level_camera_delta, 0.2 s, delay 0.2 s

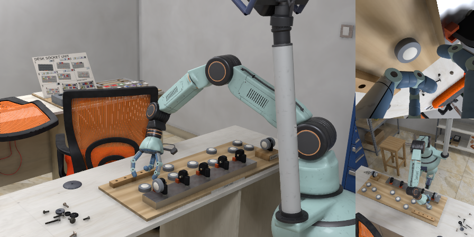R -107 683 1431, -15 84 -52, -29 -54 -79, 60, tips 0 24 114, 39 22 147, -39 22 147. Base. Camera 748, 0 30 95, 100 -2 0

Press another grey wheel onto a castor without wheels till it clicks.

R498519504494499507501t500500498i501500500m500500500 B500500500
